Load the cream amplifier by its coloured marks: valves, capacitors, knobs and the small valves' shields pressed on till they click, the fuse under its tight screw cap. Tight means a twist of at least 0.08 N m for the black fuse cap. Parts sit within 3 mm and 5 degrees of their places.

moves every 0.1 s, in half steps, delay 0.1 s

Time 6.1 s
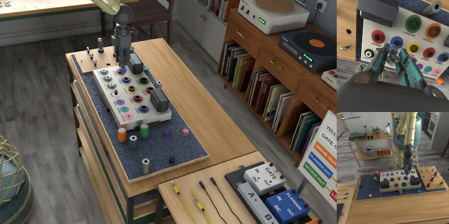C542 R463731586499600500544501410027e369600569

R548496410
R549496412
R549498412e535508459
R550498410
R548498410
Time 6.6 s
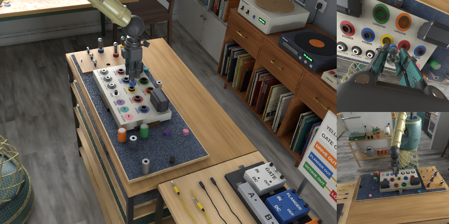C542 R476730561499600501544501410027e380601554

R547502413
R544506418
R533514441
R520522464
R508522485
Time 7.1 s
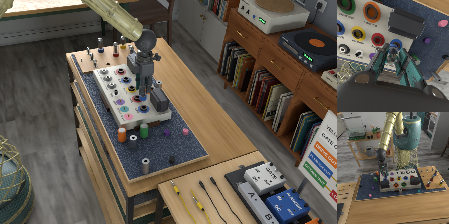C542 R489732538499600501544501410027e390605541

R499520498
R498512501
R498502501
hold
hold
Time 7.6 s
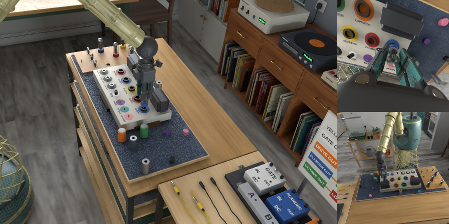C542 R490737536499600500544500410027e393607540

hold
hold
hold
R499498503
hold
hold
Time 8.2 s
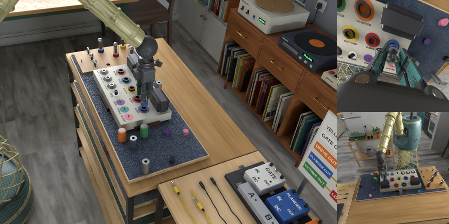C542 R490737536500600500544500410027e393607540

R498498501
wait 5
R498504501
R496510501
R496514501
R498514501
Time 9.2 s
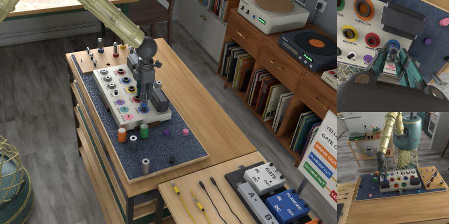C542 R489738537500600500544500410027e393607540

R498516501
R498522501
R500528500
R500534500
R500530500
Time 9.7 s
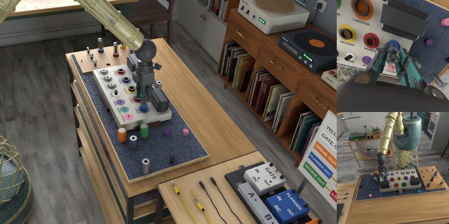C542 R489741537500600500544500410027e395608540

hold
hold
R498514501
R498502501498502501515
R498500501
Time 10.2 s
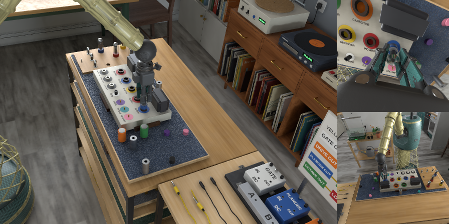C542 R489741536500600500544500410027e395608540

R498500501500500500500
hold
hold
hold
hold
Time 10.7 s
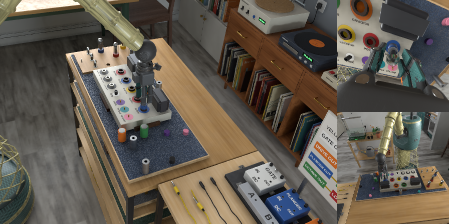C542 R489741536500600500544500410042e395608540

R498484501
R498464501
R498436501e474478504
R497416503500500500504e464472506
R495414516e463472508
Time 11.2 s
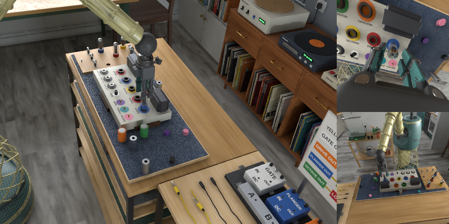C542 R489731537500600500544500410042e391605541

R492424534e464478518
R487458561
R483488588
R480508597
R477514601
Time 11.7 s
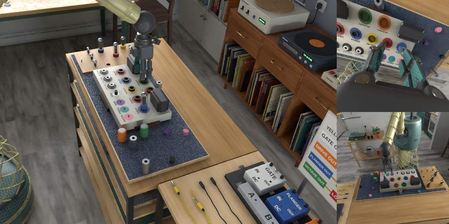C542 R486719552501600500544500410046e382600548

R477516601
R478516598
R479516600e488514559
R479516600e486516559
R479516600e487518555
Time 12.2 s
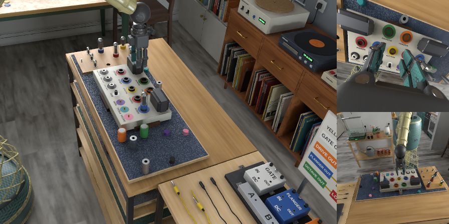C542 R480723580500600499544499410046e378603564

R477516601e488518552
R477516601e488520552
R479516600e487522551
R479516600e487524551
R478514598503500501500e487524551
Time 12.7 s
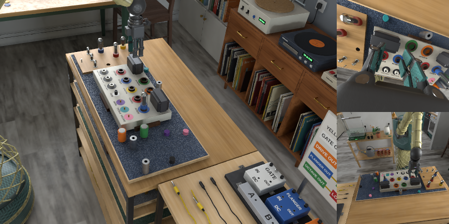C542 R474728608500600499544499410046e374609580

R478516598
R478516598
R479518600
R479518596
R480526580
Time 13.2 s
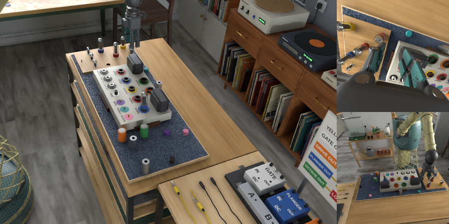C542 R468733635500600500544500410046e370617594

R486534559
R494532532
R497526509
R500512500
hold
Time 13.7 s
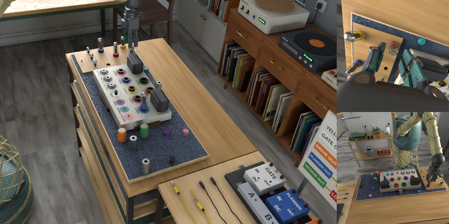C542 R466741646500600500544500410046e370624602

hold
R499510498
R501524497
R501542497e508520512
R499552498
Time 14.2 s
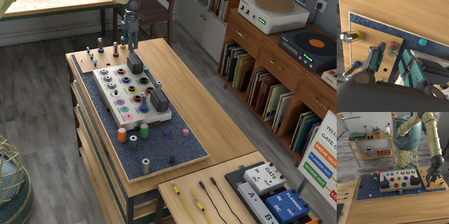C542 R466744646500600500544500410046e372625602

R498546501
R500528500
R499514498
hold
hold
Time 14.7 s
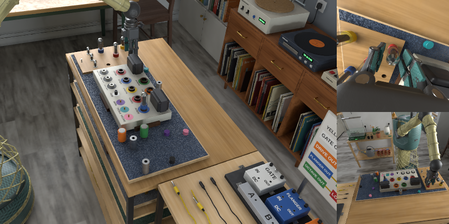C542 R466753645500600500544500410046e374629604

R498498501500500500468
hold
hold
hold
hold
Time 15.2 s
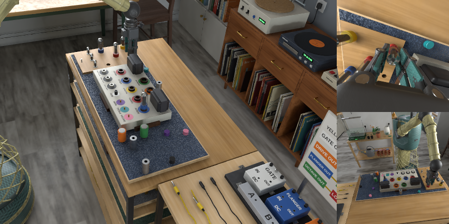C542 R466753645500600500544500410027e374629604

hold
R500484500
R500466500
R499440498
R500420494
R502406480
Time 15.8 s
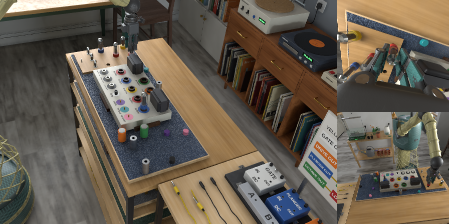C542 R466744645500600500544500410027e372626603

R505406465e476456472
R508418442
R511434425
R515456411
R516476402
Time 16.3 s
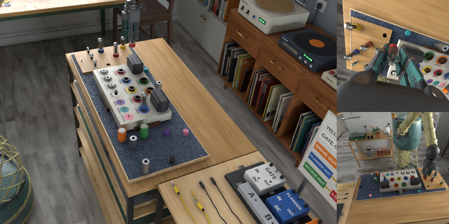C542 R468722631500600501544501410027e367613593

R517490399
R517496399
R516500398
R516500396e511482456
R516500396e511484456
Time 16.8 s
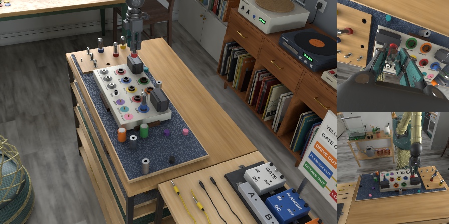C542 R473720602500600501544501410027e371605577

R515500398497500499500e515484451
R516502398e516486448
R516502398e518488447
R516508398e521492449
R516514402
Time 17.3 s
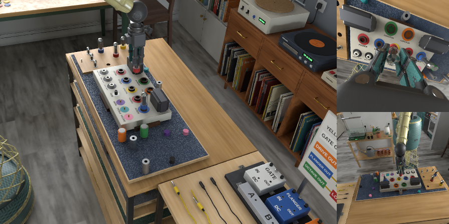C542 R478721574500600500544500410027e375601563

R514532409
R511546420
R509550451
R503546478
R499536496
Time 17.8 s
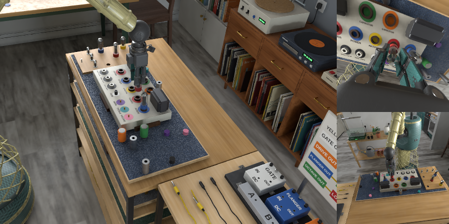C542 R481732553500600500544501410027e383602551

R496524501
R498510501
R500502500
hold
hold
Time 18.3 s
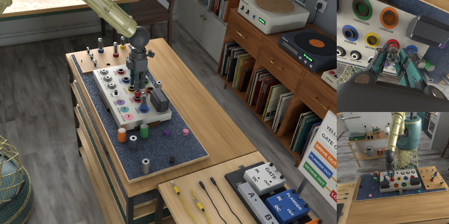C542 R481737553500600500544500410027e386604551

R498504501
R496508501
R498512501
R498514501
R498518501
R498522501
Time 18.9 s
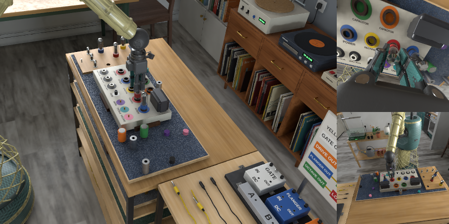C542 R481739553500600500544500410027e388605551

R500528500
R500534500
R500532500
hold
hold
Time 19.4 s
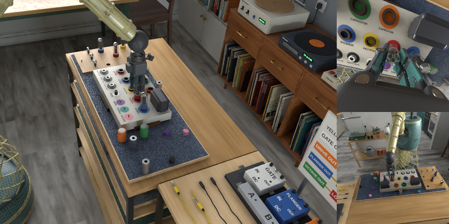C542 R481741553501600500544500410027e389606551

R500514500
R500502500499500503514
R498500501
hold
R498498501
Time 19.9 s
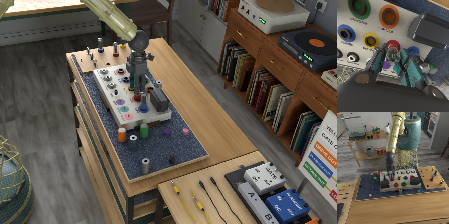C542 R481741553500600500544500410041e388606551

hold
hold
hold
hold
R498484501
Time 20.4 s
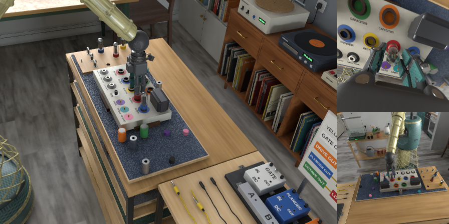C542 R481741553500600500544500410041e389606551

R498466501e482488504
R497438505e470478504
R496414512e458470501
R492406526e453468510
R487414544500500500505e454474520
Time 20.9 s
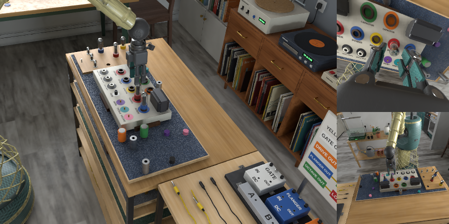C542 R481726555500600500544500410041e382601551

R483438569e458484533
R479464587e466496545
R478488598e475506553
R477508601e482512554
R476518599e487516555
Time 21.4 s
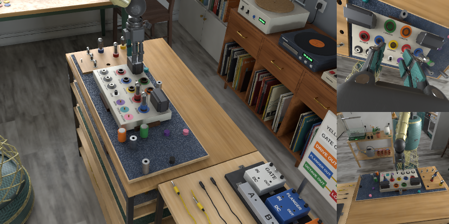C542 R475714577500600499544499410046e371598561

R478522598e489516554
R476524599e489518554
R476522599e488520552
R476522599e487524551
R476522599e487524551
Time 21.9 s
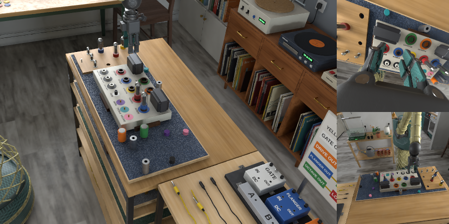C542 R469721604500600499544499410046e367603577

R475524597e489526550
R475522597e489528550
R476522599e489530550
R476522599e489532550
R475524597e491534547
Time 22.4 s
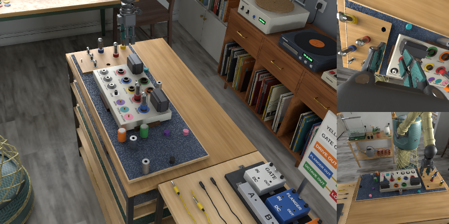C542 R463727631500600499544499410046e364611592

R475524597e491536547
R476522599e491538547
R476524599503500501500e492540547
R475528597
R479530594
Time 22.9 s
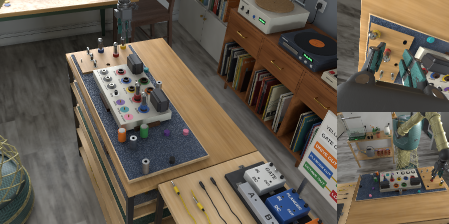C542 R456734659500600499544500410046e361622606

R480532580
R483534563
R492532532
R499524509
R500512500
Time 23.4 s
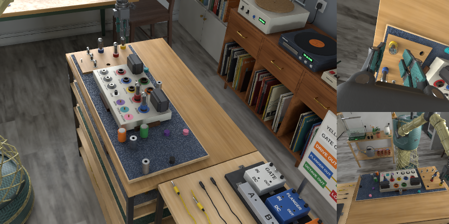C542 R452743675500600499544500410046e361633615

hold
hold
hold
R499500498
hold
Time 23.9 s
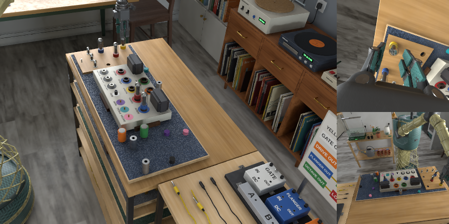C542 R452744675500600500544500410046e361633616

R500506500
R502516499
R501532497
R501546497
R500548500
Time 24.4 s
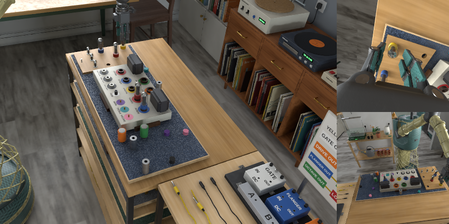C542 R452749675500600500544500410046e363635616

R500538500
R500522500
hold
hold
R498498501500500500467
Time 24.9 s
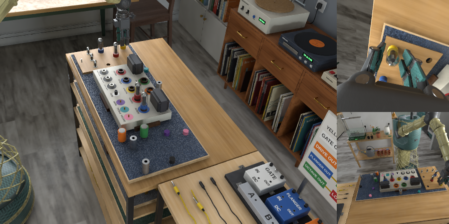C542 R452756675500600500544500410046e365639618

hold
hold
R499500498
Re493502504
hold
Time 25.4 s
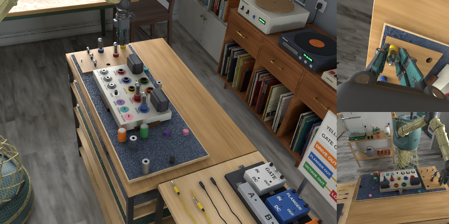C542 R452756675499600500544500410027e365638618

hold
hold
hold
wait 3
R499486498
R501466497
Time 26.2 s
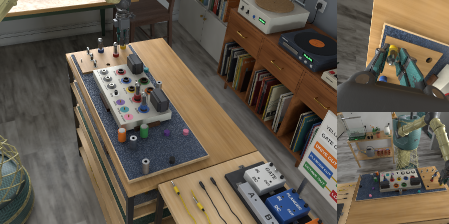C542 R452756674499600500544500410027e364639618

R502438487
R505418471
R510418448
R513428426500500500500
R517442412
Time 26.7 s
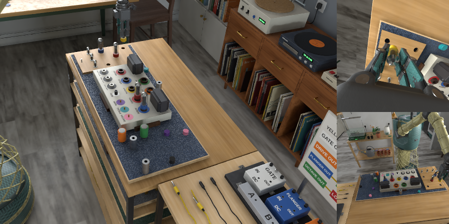C542 R454738666500600500544500410027e361628612

R518452403e496452455
R519464399
R521472398
R522476396
R521480394
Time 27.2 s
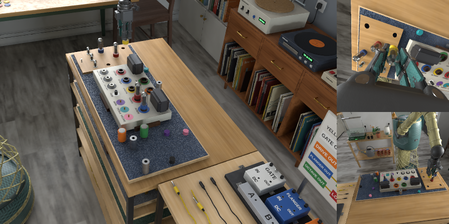C542 R459727639500600501544501410027e361614598

R520484394
R520486394
R521490394e512476454
R521492394
R520496396
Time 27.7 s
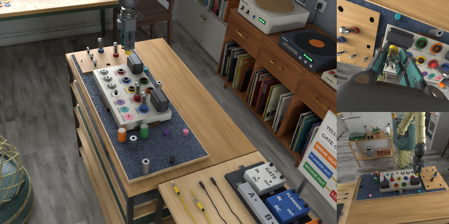C542 R465724609500600501544501410027e365605582

R520500394
R521506394
R520514396
R518532403
R516546417497500499500
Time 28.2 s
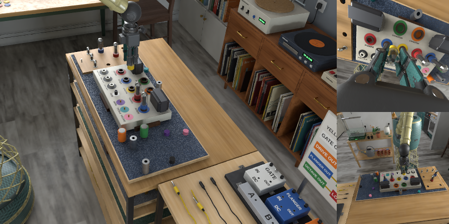C542 R471726580500600501544501410027e372600566

R511554446e534516487
R505552477e526518502
R501538496e519516506
R498526501e512510504
R496512499e507504502
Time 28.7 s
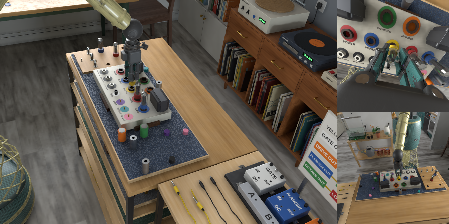C542 R474739570500600500544500410027e380604562

Re503500501
hold
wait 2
R500500500
hold
hold
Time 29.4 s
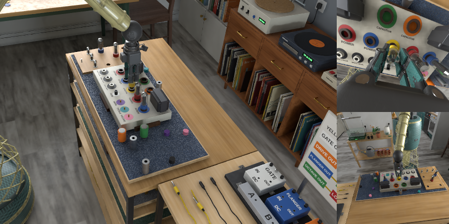C542 R473740570500600500544500410027e381604562

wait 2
R499502503
R497508505
R497512505
R499514503
R500518500
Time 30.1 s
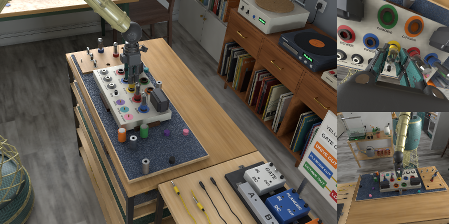C542 R473742570500600500544500410027e382605563

R500522500
R500522500
R500528500
R500530500
hold
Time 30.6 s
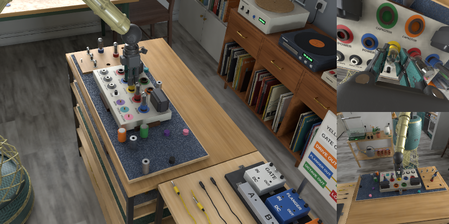C542 R473744570501600500544500410027e384606562

hold
R501516502
R501504502501500502515
R501502502
hold
hold
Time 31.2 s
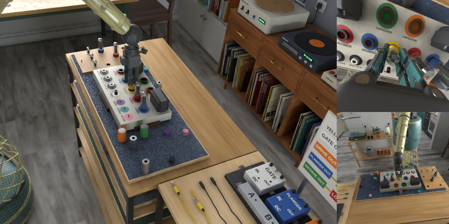C542 R473744570500600500544500410027e383606562

hold
hold
hold
hold
R497498499
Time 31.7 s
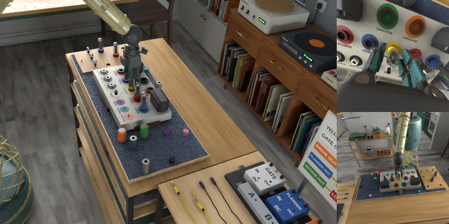C542 R473744571500600500544500410042e384606562

hold
hold
hold
R500484500
R498466501
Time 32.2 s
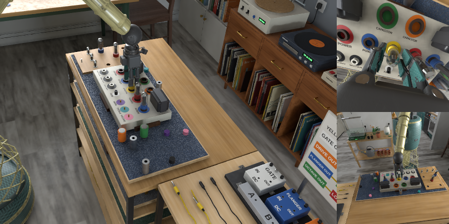C542 R473744570500600500544500410042e384606562

R495438504
R492414509
R485406526e443470513
R476414542498500501504
R465436565
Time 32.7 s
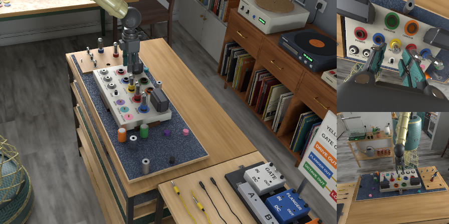C542 R471724574500600501544500410042e373599562

R455460580
R451490588
R450508590
R450518590
R451522588e468512549
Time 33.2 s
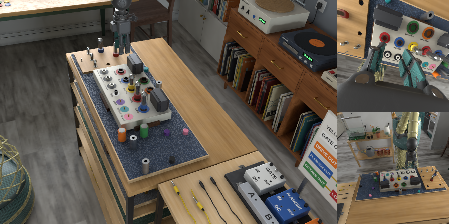C542 R459718597500600499544499410046e359597573

R449522589e468514551
R450522590e468514549
R449522589e469516546
R451522588e468518544
R451522588e468518544
